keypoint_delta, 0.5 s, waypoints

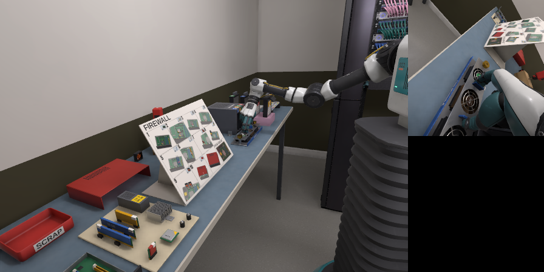R 221 430 1277, -16 98 9, -46 0 -89, 78, tips 14 1 125, 23 94 126, 6 94 125, -10 40 60, -21 40 54. Base. Camera 479, -2 34 94, 100 6 0

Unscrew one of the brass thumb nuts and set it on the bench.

R519501469493500486507500513t504537497i499483500m500483498r500501497l500501498 B500500500
